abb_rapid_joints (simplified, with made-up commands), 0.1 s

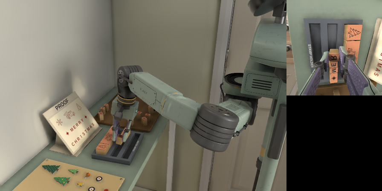R joints -91 105 78 123 78 84 -134, 614 179 63, 17 3 -99, 97 17 17, 21. Torso joints 585. Base. Camera 170 936 633, 38 -82 -42, -91 -42 0
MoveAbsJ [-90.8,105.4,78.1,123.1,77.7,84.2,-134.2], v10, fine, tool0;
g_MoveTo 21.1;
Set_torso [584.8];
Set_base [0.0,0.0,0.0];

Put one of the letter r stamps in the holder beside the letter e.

MoveAbsJ [-90.8,105.2,78.6,123.4,78.2,83.9,-134.3], v40, fine, tool0;
g_MoveTo 0.1;
